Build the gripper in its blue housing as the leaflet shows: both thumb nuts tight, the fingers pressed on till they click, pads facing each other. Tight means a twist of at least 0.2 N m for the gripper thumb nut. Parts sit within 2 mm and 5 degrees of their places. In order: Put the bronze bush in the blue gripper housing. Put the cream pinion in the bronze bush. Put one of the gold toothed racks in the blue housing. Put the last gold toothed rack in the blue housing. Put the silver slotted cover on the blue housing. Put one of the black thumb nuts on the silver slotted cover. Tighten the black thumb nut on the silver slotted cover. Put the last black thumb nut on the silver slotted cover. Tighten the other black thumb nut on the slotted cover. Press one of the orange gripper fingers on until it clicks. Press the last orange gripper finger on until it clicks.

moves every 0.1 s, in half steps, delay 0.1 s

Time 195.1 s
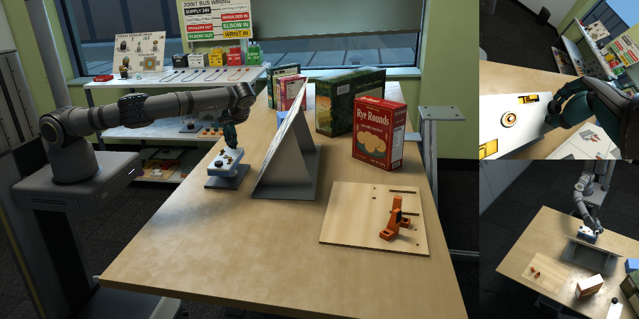C524 R482624550500600500460500592031t513517604i520561605m505561605e423573497

R499498498500508500500i500495500m500496500
R499498498500518500500t500504500i500494500m500496500
R498498497500530500500t500504500i500494500m500496500
R499500498500564500500t500504500i500499500m500501500
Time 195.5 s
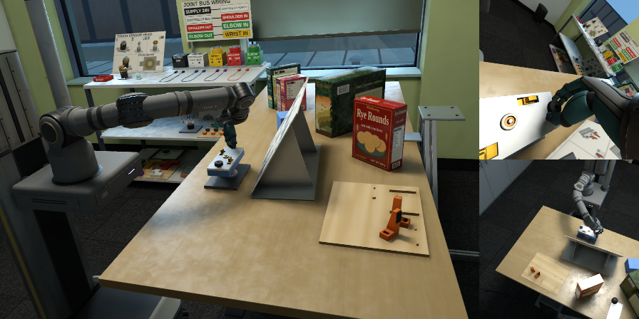C524 R482624550500600500465500594022t513522604i520556606m505557605e422572496

R498500497500600500500t500503499i499497499m500499499e449444418
R500498496500628500500t501508498i499495498m500496499
R500496496502642499500t502513496i498491497m500493498
R502492496502646499500t502513496i498490497
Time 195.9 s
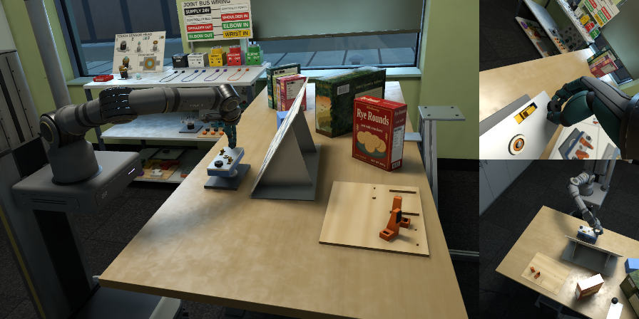C524 R482624550500600498516502599020t512524604i521555606m505556605e416565486

R502492496502646499500t502514496i498490497m500494498
R503492498502638499500
R503492498502626496500
R503492498502612496500
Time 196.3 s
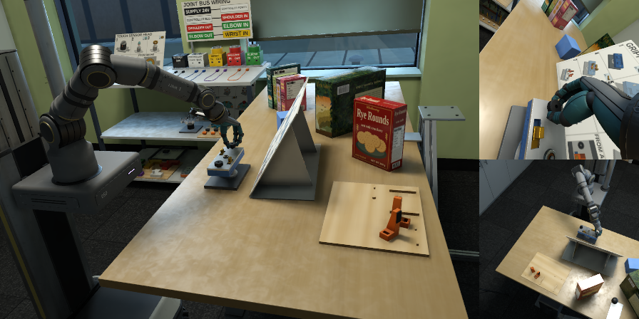C524 R481624550498600498580503559018t512524604i520554605m506555605e405541495

R502492496502604496500e449452661
R501492497501608497500e459478643
R501494497500616496500e471498624
R500494500497606495500
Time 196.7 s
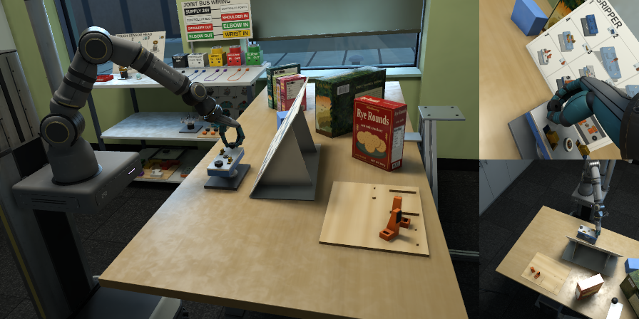C524 R481624550498600500600502505018t512524604i521555605m506555605e398531521

R500496500497586495500
R499496498498566497500
R499498498499556498500
R499498498499552498500
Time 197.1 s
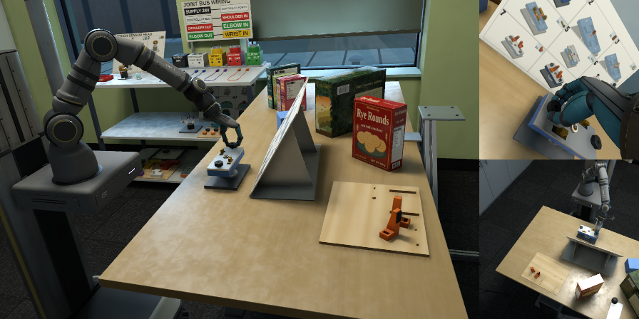C524 R481624551500600500591500459019t512524604i520554605m506555605e396532533

R497498499498552501500t504514496
R497500499500572500500
R499500498500602500500
R499500498500628500500
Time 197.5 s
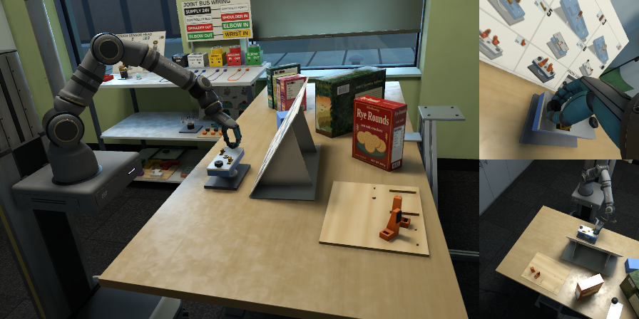C524 R481624551500600500573500431019t513524604i521555605m506555605e398536538

R501500497500638500500
R501500497498608501500
R501500497498566501500
hold
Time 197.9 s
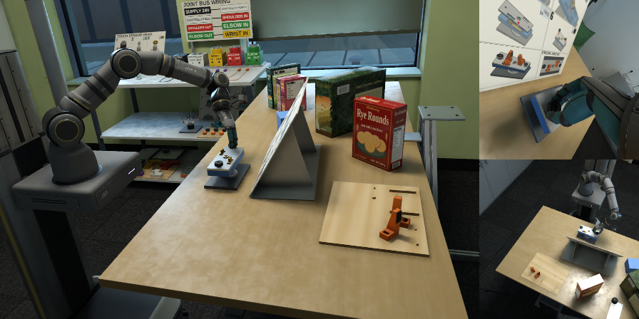C524 R481624551500600500514500401018t513523604i520554605m506555605e407549545

hold
hold
hold
R499498498500496500500t501509498i499495499m500497499
R499498498500486500500t500502500i500499500m500499500
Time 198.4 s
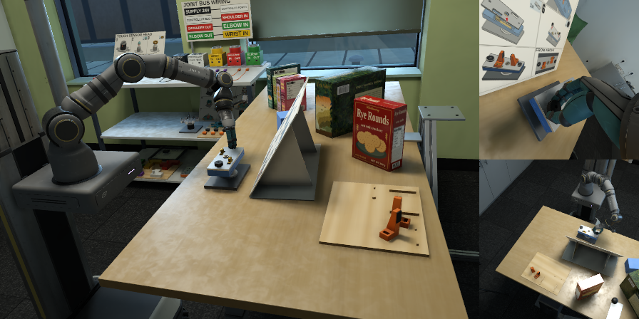C524 R481624551500600500507500400018t513523604i520554605m506555605e409552546

R499496498500448500500t500499500i500501500m500501500
R497494499500406500500t500499500i500501500m500502500
R497492499500372500500t500499500i500502500m500503500
R497494499500356500500t500498500i500503500m500503500
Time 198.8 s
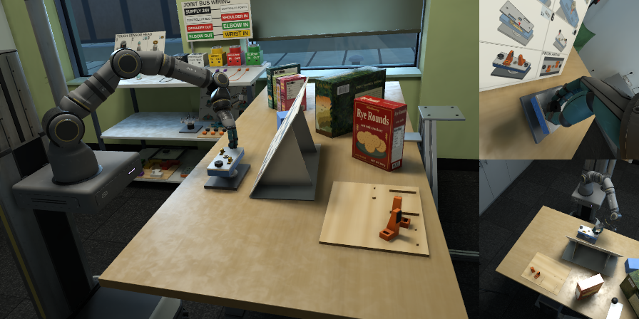C524 R482624550500600500527500404022t514521605i520555606m506556605e406547545

R499494498501350502500t500497500i500504500m500503500
R499496498501352502500
R501494497501360502500
R501494497502368499500t499499500i500502500m500501500
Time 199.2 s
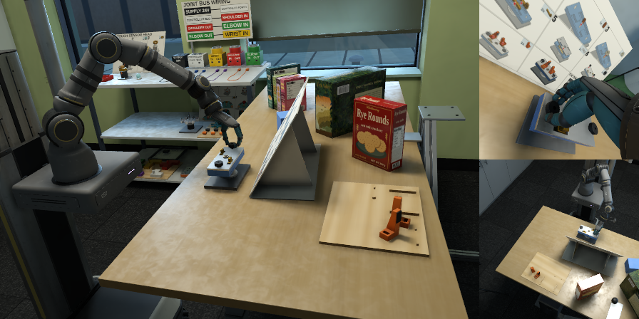C524 R482623550499600499588500452028t514518605i521559606m506559605e397534536

R502494496502380499500m500501500
R505492497502390499500
R504492495502392499500
R504492495503388498500e550568308
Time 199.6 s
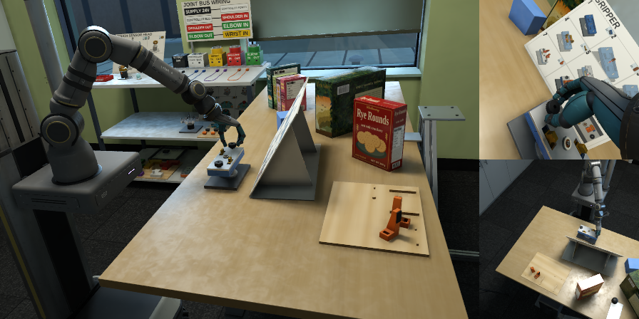C524 R481623550498600498598502518031t513517605i521561606m506560605e397530520

R504492495506378499500
R504490495508368497500
R503490493508360497500
R501494494506354499500
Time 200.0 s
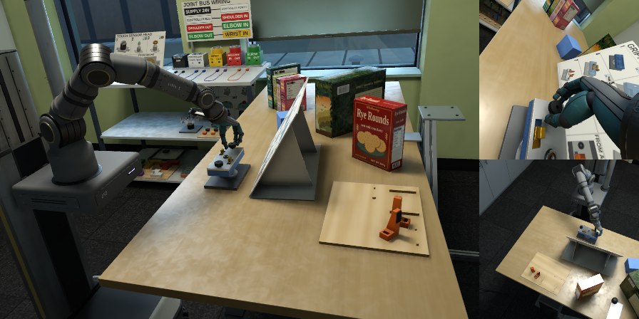C524 R481624551498600497568503573031t513517605i521561606m506560605e406544492

R501500494506350501500
R501504497504350502500
R501506497505374504500
R497506499504418502500
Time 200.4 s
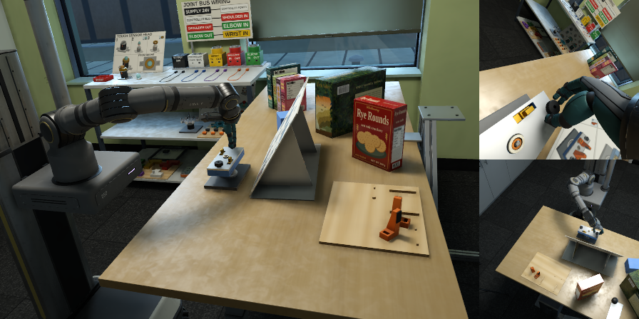C524 R482623550501600498495502600031t513517605i521561606m506560605e417566488

hold
R496500498501486502500
hold
hold
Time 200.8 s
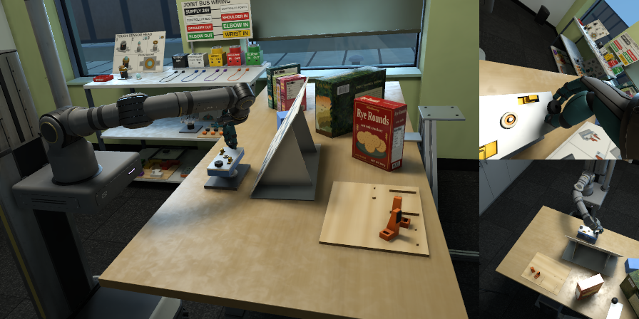C524 R481624550500600500460500592031t513517605i521561606m506560605e423573497

hold
R500498500498504501500t500504500i499496500m500498501
R500498500498510501500t500506500i499494500m500495501
R500498500500518500500t500506500i500493500m500495500
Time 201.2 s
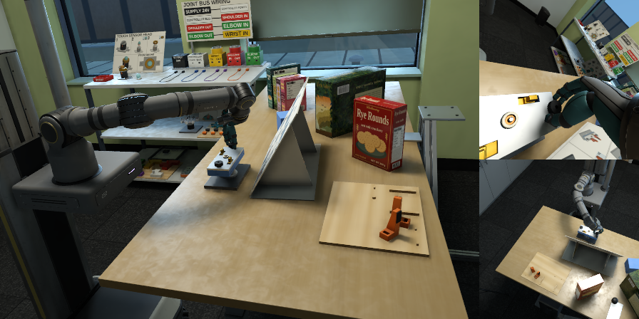C524 R481624550500600500461500592028t513519605i520559606m506560606e423573497

R499500498500532500500t500506500i500493500m500494500
R499500498499566498500t500500499i500498499
R498500497499602498500t501506498i499496498m500496498e446440416
R500498496500630500500t502513496i499494498m499494497
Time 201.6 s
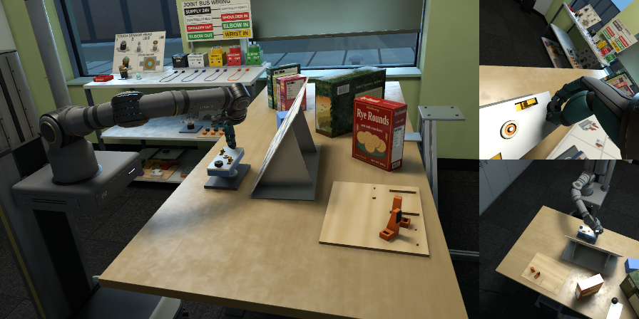C524 R482624551500600498489502599021t512522605i520555605m506555606e419568489

R501494494502644499500t502517495i499492498m499493496
R502492496502648499500t502515496
R502492496502646499500
R501492497502636496500m500494498
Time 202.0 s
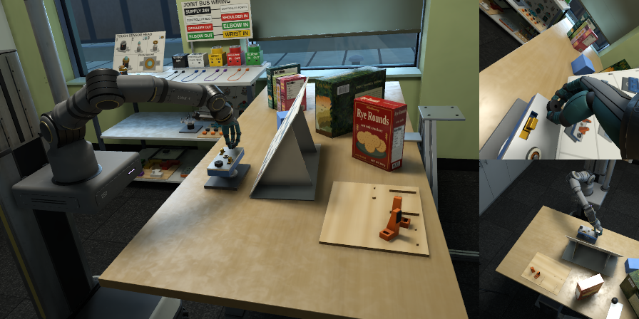C524 R482624550499600498555503584018t513523604i521555605m505554605e410554485

R502492499502624496500
R502492499502610496500
R502492499502604496500e451456660
R502494499501608497500e460482640
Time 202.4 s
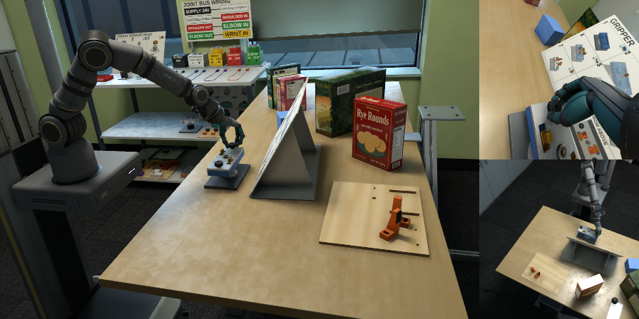C524 R481624550498600500597502525018t512524604i521554605m505555605e399531516

R502494499500620496500
R500496500498632497500
R498498501495640496500
R497500499496646498500
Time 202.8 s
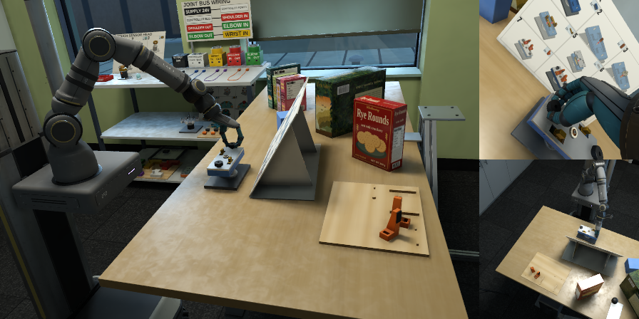C524 R481624550499600501595502468018t512524604i521554605m505555605e396532530

R497500499496648498500
R499500498497648499500
R501500497497642502500
R499500498497606502500
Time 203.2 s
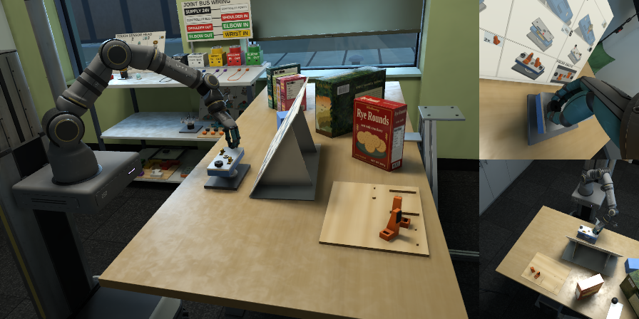C524 R482624551501600501534501406018t511523604i521553605m505554605e404545544

R499500498497564502500
Rt505516496i498493498
hold
hold
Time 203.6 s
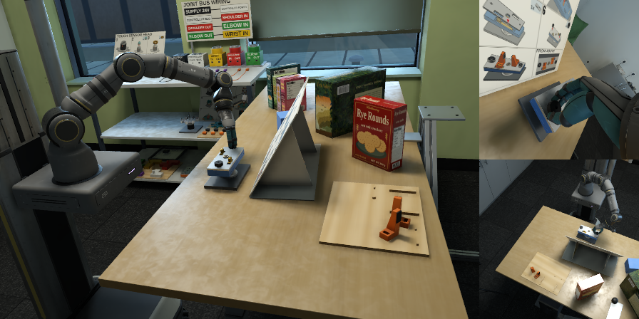C524 R482624551501600500507500400018t511523604i520554605m505554605e409552546

hold
R499500498501496502500t503509498i499496499m500497499
R497500499501484502500t500501500i500499500m500499500
R497496499499446503500t500499500i500501500m500501500
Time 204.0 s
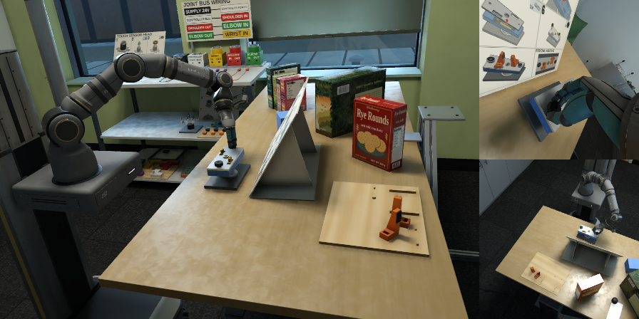C524 R482624551501600500507500400019t512523605i520554606m505555605e409552546

R497494499498404501500t500499500i500502500m500502500e452422471
R497494499498372501500t500498500i500502500m500503500
R497496499500358500500i500503500m500503500
R497496499499352503500t500496500i500505500m500504500
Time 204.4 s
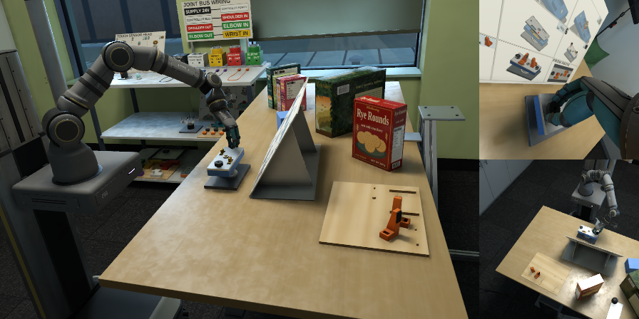C524 R482623550501600500553499415025t512519605i520556606m505557605e403543543

R498496501499350503500t500497499
R499496498501358502500
R499496498501366502500t501500500
R501496497502378499500t501501500m501501500
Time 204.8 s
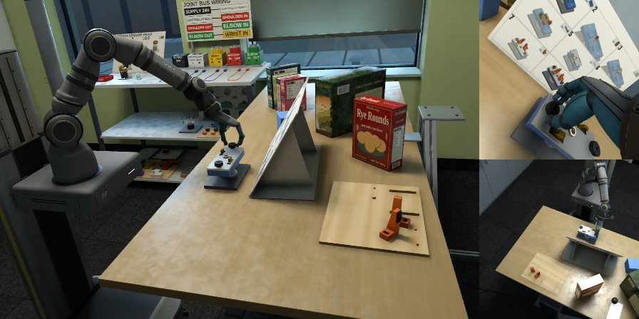C524 R482623551499600500598501479031t512517604i520561606m505560605e396532532

R504494495502388499500
R504494495502390499500
R506494494502388499500
R504492495504376500500e560614305
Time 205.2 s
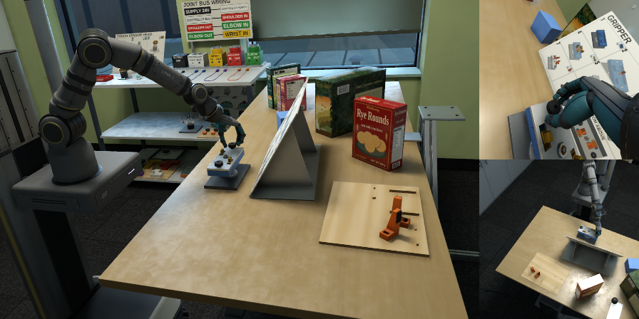C524 R481624550498600498592503540031t513517604i520561606m506561605e399532513

R504492495506366499500e564652326
R503492493509358499500
R501494494509354499500
R501500494506350501500
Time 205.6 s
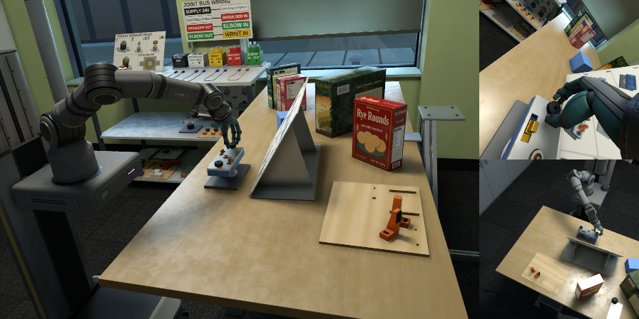C524 R481623551500600497542503591031t513517604i520561606m506561605e409551487

R501506497504350502500
R499508498504376502500
R496506498505422504500
R496502498502462503500
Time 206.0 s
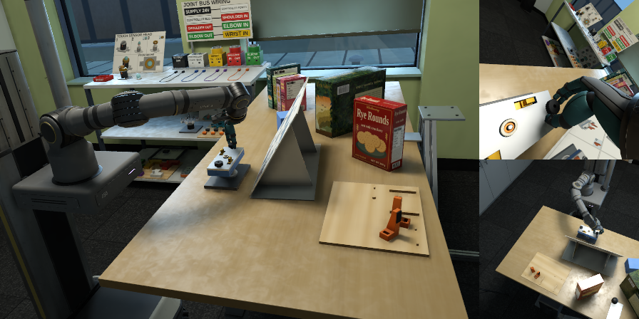C524 R482624551501600499469501595031t513517604i520561606m506561605e421570493

hold
hold
hold
hold
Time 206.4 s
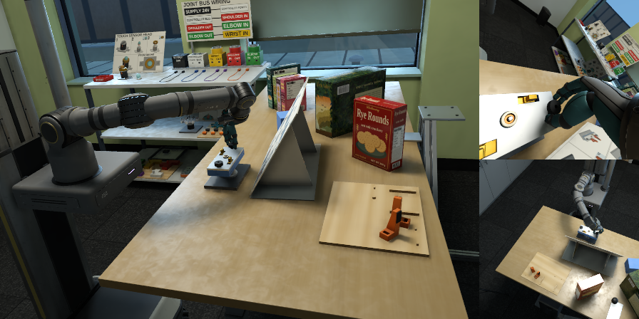C524 R482624550500600500459500591031t513517604i520561606m506561605e423573498

hold
hold
hold
R500498500
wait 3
R499498498500504500500t500503500i500495500m500496500
R499498498500508500500t500505500i500493500m500494500
R497500499500518500500
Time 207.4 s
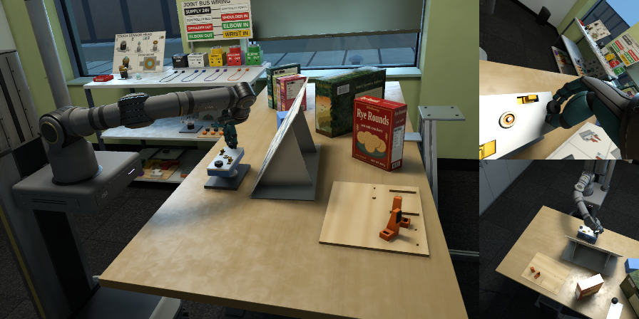C524 R482624551500600500460500592028t513519604i520559606m506559606e423573498

R497500499500532500500t500504500i500493500m500494500
R499500498500568500500t500499500i500498499m500494500
R498500497500604500500t501501500i500497499m500499499e446440416
R500498496502630499500t501508498i499496498m499498498
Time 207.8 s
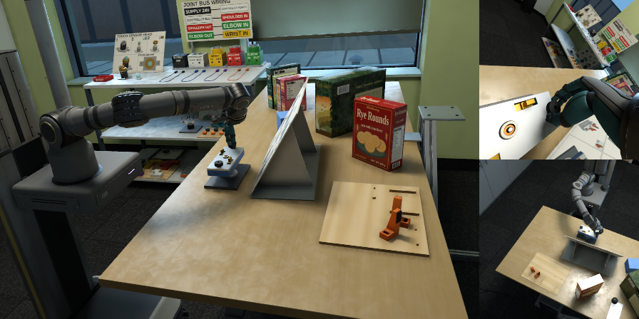C524 R482624551500600499481501598022t512520605i520554606m506554606e421571493

R500496493502642499500t502514496i499493498m499495497
R502492496502646499500t502516496i498491498m499493497
R502492496502646499500t502514496
R502492499502636499500
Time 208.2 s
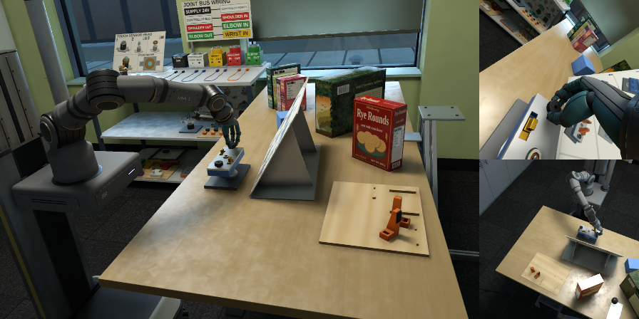C524 R482624551499600498554502584019t512523604i520554606m505554605e410554485

R502492499502624496500
R502492499502612496500t502514496
R501492497501606494500e449452661
R501492497501610497500e461480642
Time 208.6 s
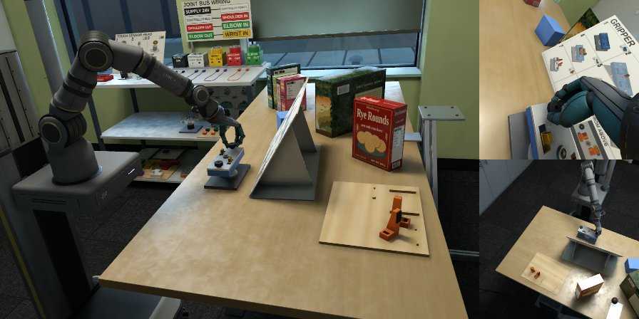C524 R482624551498600499595502532018t512523604i520553606m505554605e401533510

R499494498500620496500e474500622
R500496500498632497500
R498498501495640496500
R497500502496644498500
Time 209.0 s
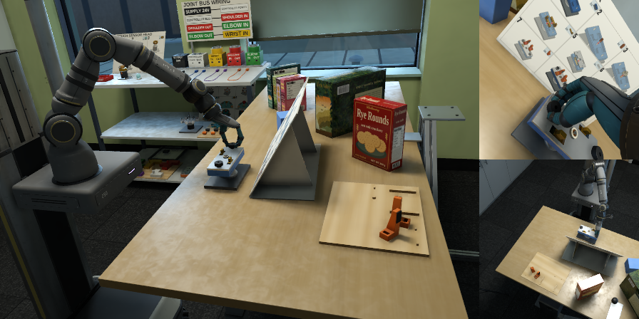C524 R482624551499600501595502468018t512523604i520553606m505554605e396531530

R496500500494646499500
R497500499497648499500
R499500498497644502500
R497500499498608501500
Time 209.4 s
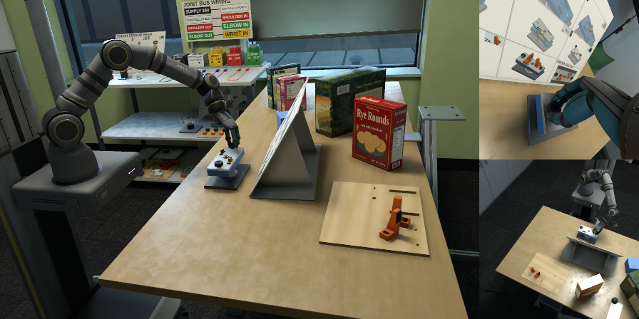C524 R482624551501600501543500410018t511523604i520553606m505554605e402541541

hold
R496500500499526503500
hold
hold
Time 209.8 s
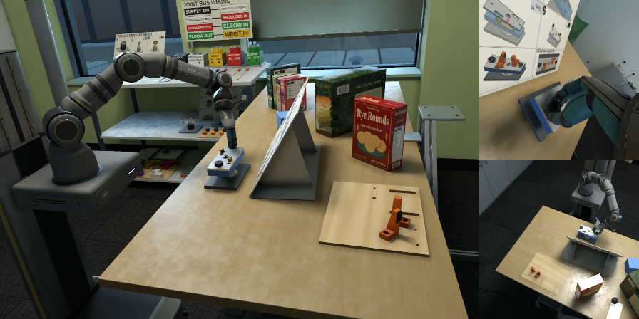C524 R482624550501600500507500400018t511523604i520553606m505554605e409552545

hold
hold
R498498501500496500500t502508498i499495498m500496499
R498498501500486500500t500501500i500499500m500499500
R498496501500448500500t500499500i500501500m500501500
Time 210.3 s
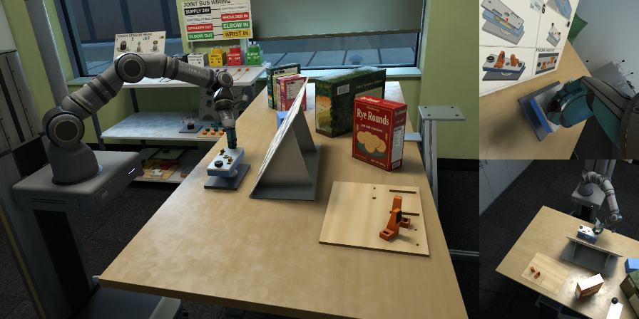C524 R482624551500600500507500400019t512523604i520554606m505554605e409552545

R496494500500406500500t500498500i500501500m500501500
R497494499500372500500t500498500i500502500m500502500
R497494499500356500500t500497500i500502500m500502500
R497494499501352502500t500495500i499507499m500505499
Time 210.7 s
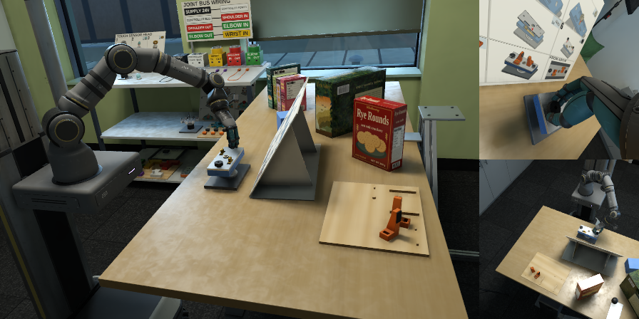C524 R482624551500600500544500410023t512521604i520556606m505557606e403543543

R500494500501352502500t501497500i500505499m501503499
R502494499500360500500t501499500m501502500
R501496497500370500500
R502494496502380499500
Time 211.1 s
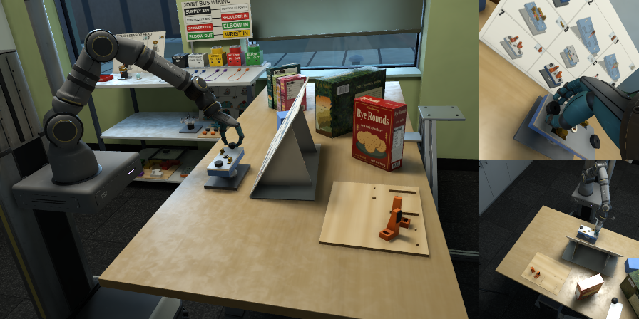C524 R482623551499600500595501470031t512517604i520561605m505560605e396532532

R504492495502390499500i500499500
R506492494502392499500
R506492494503390498500
R506494494504380500500e561612302
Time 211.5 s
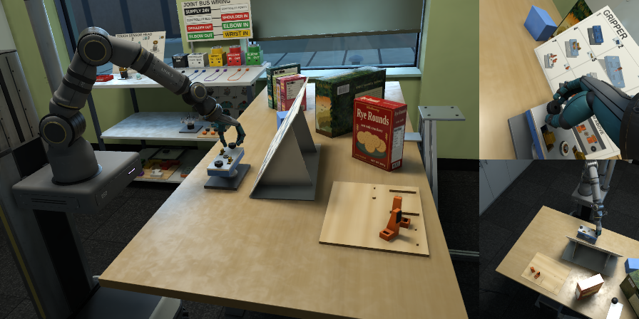C524 R481624551498600498595502532031t513518604i520561605m506561605e399532514

R505492492507368500500
R505492492507360500500
R502494492507354500500
R501500494506352501500
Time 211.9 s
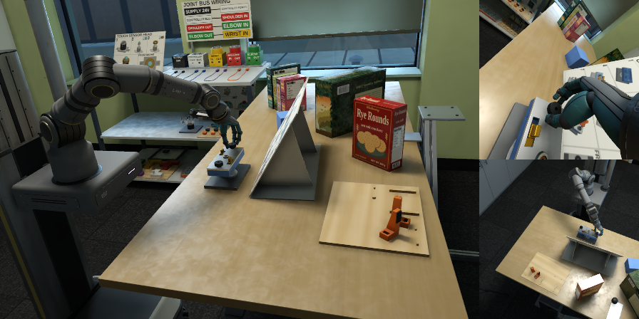C524 R481623551500600497544503590030t513518604i520561605m506560605e412557485

R501506497505350504500
R501506497505376504500
R498506497503418505500
hold
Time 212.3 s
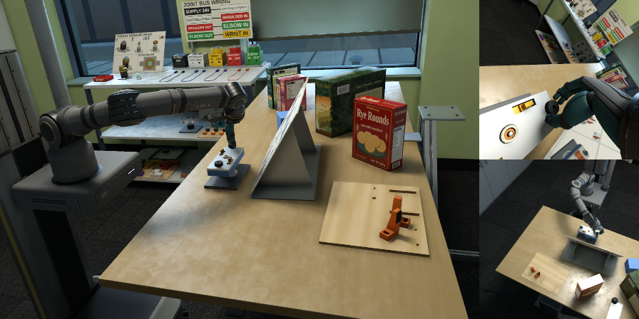C524 R482624551501600499476502597030t513518604i520561605m506560605e421570492

hold
hold
hold
R500500500500504500500t500502500i500497500m500497500
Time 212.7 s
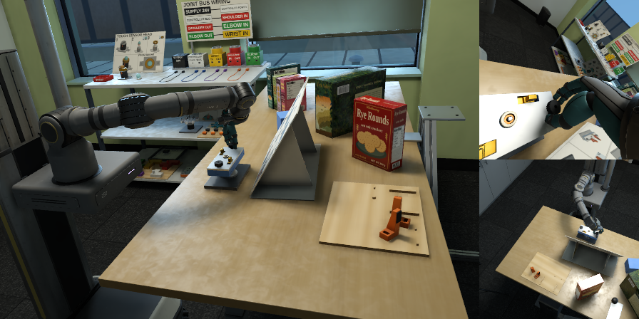C524 R482624550500600500460500591030t513518604i520561605m506560605e423573498

R500500500500510500500t500504500i500495500m500495500
R497500499500520500500m500495500
R496498498500534500500t500504500i500495500m500495500
R498498497500568500500t500499500i500495500m500495500
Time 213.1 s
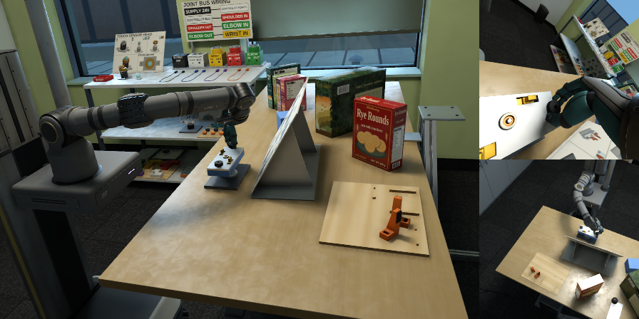C524 R482624551500600499463500593024t513520604i520557605m506556605e423573497

R498498497500602500500i500495500m500499500e446442416
R500496496502628499500t501503500i499499500m500498499
R501496494502642499500t501509499i499497499m500496498
R502494496502646499500t501515497i498494498m499493497
